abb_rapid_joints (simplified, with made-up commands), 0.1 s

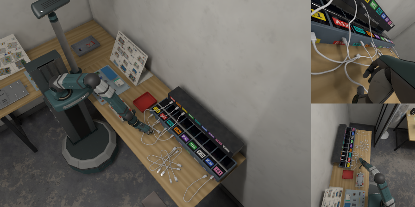R joints -31 58 95 -11 0, 581 331 18, 1 1 -100, 86 51 1, 14, tips 17 26 106, 17 67 107, 6 43 73. Torso joints 711. Base. Camera 1367 -139 1703, -46 34 -82, 63 78 -3
MoveAbsJ [-31.0,57.7,95.3,-10.6,0.2], v10, fine, tool0;
g_MoveTo 14.4;
Set_thumb [16.7,25.6,105.7];
Set_index [17.3,66.6,107.1];
Set_middle [6.0,43.3,73.0];
Set_torso [710.6];
Set_base [0.0,0.0,0.0];

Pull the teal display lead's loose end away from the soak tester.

MoveAbsJ [-31.6,57.9,96.3,-12.4,9.3], v80, fine, tool0;
g_MoveTo 13.7;
Set_thumb [16.7,25.6,106.7];
Set_index [17.3,66.6,108.1];
Set_middle [6.0,43.4,74.0];
